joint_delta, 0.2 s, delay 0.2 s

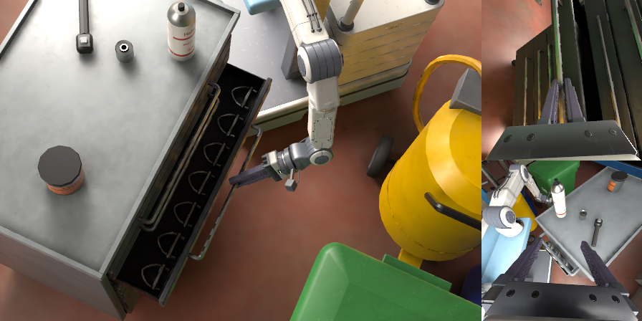R joints 1 7 93 47 91 90, 618 -12 535, -12 73 -67, 99 0 -17, 80. L joints 87 81 81 80 66 90, 523 621 36, 89 -8 -44, 38 -37 84, 12. Torso joints 695. Camera 857 1171 1999, -18 -29 -94, -93 35 7

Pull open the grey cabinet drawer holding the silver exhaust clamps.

R499500499500500501500 L566553332405551604488
